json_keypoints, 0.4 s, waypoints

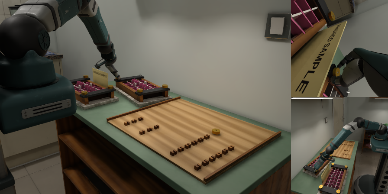R 646 474 898, 47 -14 -87, 29 96 0, 17, tips 16 25 125, 15 70 125, 6 43 74. Base. Camera -124 -663 1254, 61 72 -33, 76 -65 -1
{"arm": {"points": [589.8, 491.7, 1002.2, 640.6, 456.7, 897.6, 651.5, 492.3, 897.6], "thumb": [15.7, 24.5, 124.6], "index": [15.4, 70.2, 125.2], "middle": [6.5, 43.2, 73.8]}, "base": [0.0, 0.0, 0.000]}

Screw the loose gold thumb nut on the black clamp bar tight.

{"arm": {"points": [589.9, 491.6, 1002.2, 641.5, 459.6, 897.6, 650.6, 489.3, 897.6], "thumb": [14.8, 27.0, 124.7], "index": [15.4, 62.8, 125.3], "middle": [6.5, 43.5, 73.7]}}
